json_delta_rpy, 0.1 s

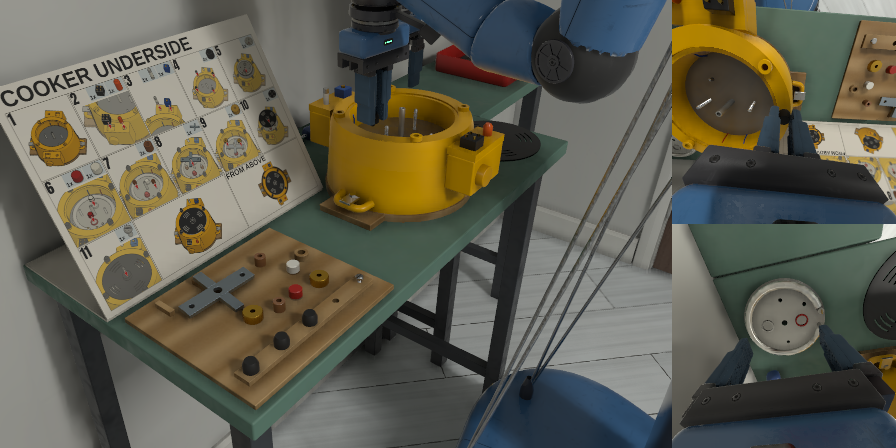R 549 -335 74, 0 0 -100, -98 21 0, 94. L 429 44 157, 0 0 -100, 32 95 0, 16. Base. Camera 88 840 520, 38 -75 -54, -89 -45 0

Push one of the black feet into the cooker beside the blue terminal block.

{"left": {"position": {"x": 5.5, "y": -22.5, "z": 2.2}, "rotation": {"roll": -0.3, "pitch": 0.0, "yaw": -2.5}, "grip": 0.00}}
